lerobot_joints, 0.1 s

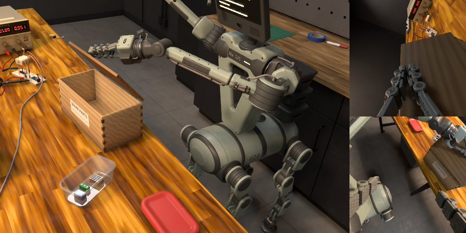R joints 138 52 -60 110 -48 97 29, 307 -103 370, 40 50 -77, 81 -58 4, 116. L joints 107 33 -87 88 -84 27 -50, 705 -72 260, 57 -78 -25, -55 -14 -83, 5. Torso joints 293. Camera 1111 1020 752, -47 -70 -54, -85 53 5
{"right_j1.pos": 138.0, "right_j2.pos": 51.6, "right_j3.pos": -59.8, "right_j4.pos": 110.2, "right_j5.pos": -47.8, "right_j6.pos": 96.9, "right_j7.pos": 28.9, "right_grip.pos": 100, "left_j1.pos": 107.3, "left_j2.pos": 32.8, "left_j3.pos": -87.2, "left_j4.pos": 88.2, "left_j5.pos": -83.5, "left_j6.pos": 26.9, "left_j7.pos": -50.5, "left_grip.pos": 4, "t1.pos": 293.4}

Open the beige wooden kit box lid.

{"right_j1.pos": 138.1, "right_j2.pos": 51.5, "right_j3.pos": -59.8, "right_j4.pos": 110.2, "right_j5.pos": -47.8, "right_j6.pos": 96.9, "right_j7.pos": 29.0, "right_grip.pos": 100, "left_j1.pos": 109.3, "left_j2.pos": 34.9, "left_j3.pos": -90.2, "left_j4.pos": 93.7, "left_j5.pos": -94.8, "left_j6.pos": 21.9, "left_j7.pos": -43.1, "left_grip.pos": 0, "t1.pos": 293.5}
